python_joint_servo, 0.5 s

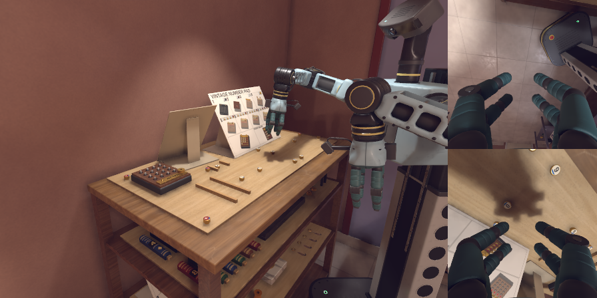R joints 113 66 -100 124 -83 89 148, 417 -231 132, 15 0 -99, 0 100 0, 36, tips 19 -26 131, 19 26 131, -19 26 131, -19 -26 131. L joints 37 84 -20 131 -80 115 -77, 313 341 131, -13 8 -99, -54 -84 0, 30, tips 18 23 131, 19 -23 131, -19 -23 131, -19 23 131. Torso joints 675. Base. Camera 625 843 418, 0 -95 -33, -100 0 0
right.servo_j([1.980, 1.145, -1.752, 2.171, -1.455, 1.557, 2.589])
right.gripper.move(0.036)
right.move_thumb(0.019, -0.026, 0.131)
right.move_index(0.019, 0.026, 0.131)
right.move_middle(-0.019, 0.026, 0.131)
right.move_ring(-0.019, -0.026, 0.131)
left.servo_j([0.651, 1.466, -0.343, 2.288, -1.394, 2.009, -1.340])
left.gripper.move(0.030)
left.move_thumb(0.018, 0.023, 0.131)
left.move_index(0.019, -0.023, 0.131)
left.move_middle(-0.019, -0.023, 0.131)
left.move_ring(-0.019, 0.023, 0.131)
torso.move(0.675)
base.move(0.000, 0.000, 0.000)

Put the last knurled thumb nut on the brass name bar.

right.servo_j([1.949, 1.379, -1.720, 2.179, -1.289, 1.641, 1.986])
left.servo_j([0.650, 1.467, -0.343, 2.290, -1.394, 2.007, -1.338])
left.move_middle(-0.019, -0.022, 0.131)
